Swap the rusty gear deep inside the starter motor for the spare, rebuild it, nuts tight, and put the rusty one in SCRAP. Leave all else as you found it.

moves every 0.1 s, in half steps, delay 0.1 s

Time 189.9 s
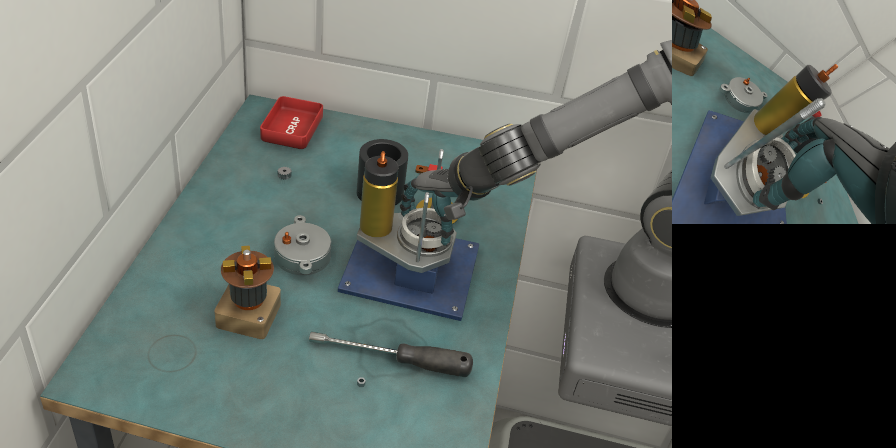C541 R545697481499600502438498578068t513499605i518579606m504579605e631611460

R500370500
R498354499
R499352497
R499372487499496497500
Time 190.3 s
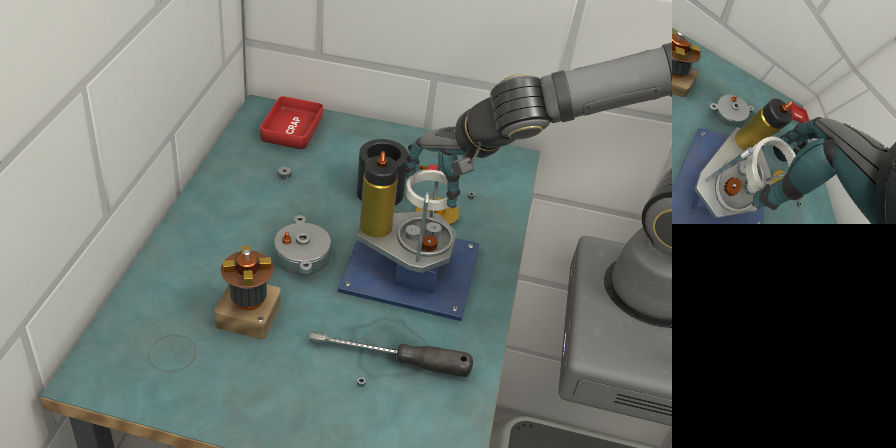C541 R545677481498600502438498578068t513499605i518579606m504579605e639612456

R496400471501492498500
R492442435500484500500
R489474404500478500500
R486500379499472502500
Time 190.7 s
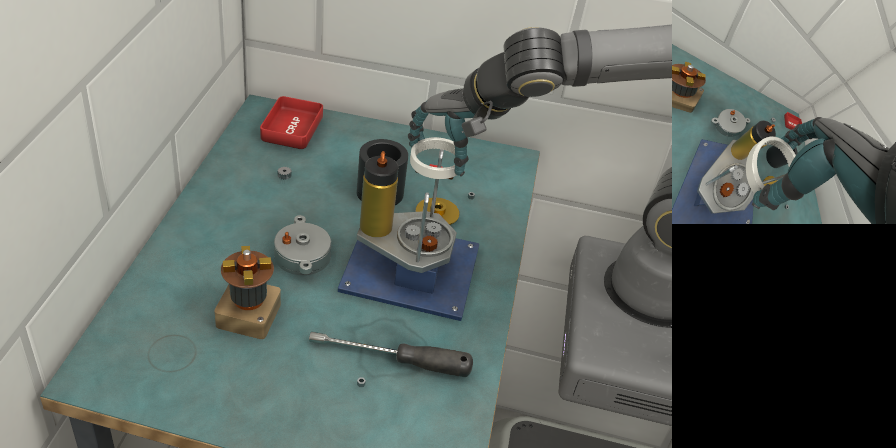C541 R544663475499600502434498575068t513499605i518579606m504579605e642613456

R485518368499470502500
R487542375499472502500
R489568387500474500500
R489592398500476500500
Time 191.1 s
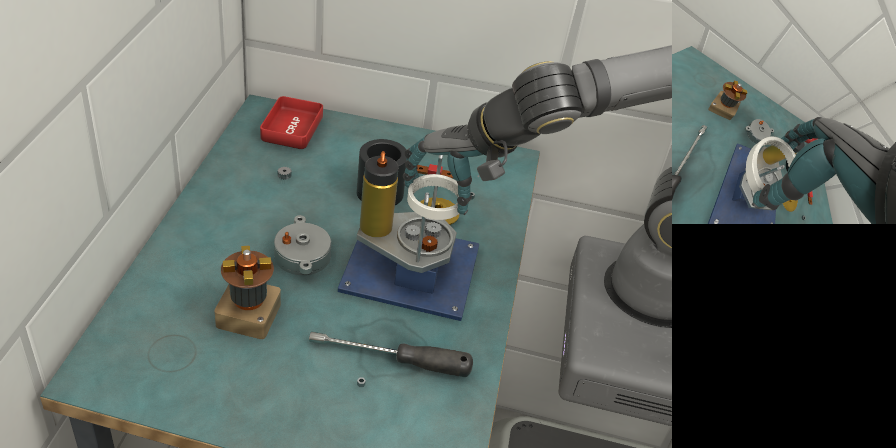C541 R542666456498600502423497564068t513499605i518579606m504579605e642613456

R490608402498478499500
R489618404497478501500
R490622402497478501500
R490620402497476501500
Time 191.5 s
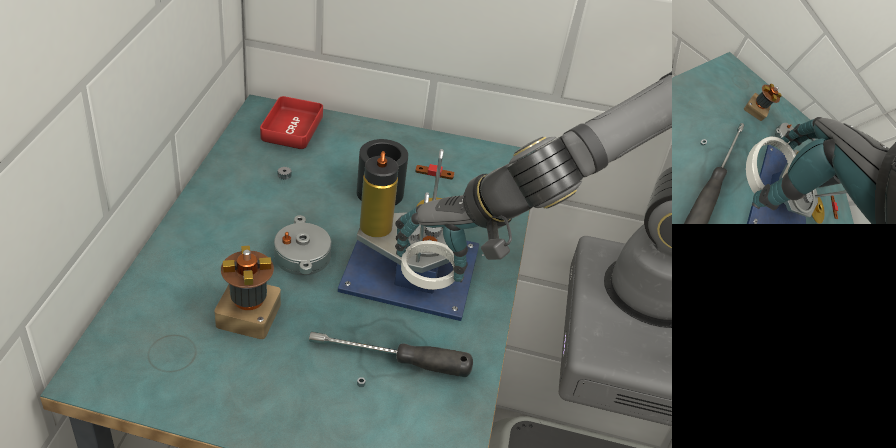C541 R540682440498600502416497555068t513499605i518579606m504579605e634612458

R489618400497476501500
R489618398497476501500
R490618402497478501500e343560514
R492616418499480502500
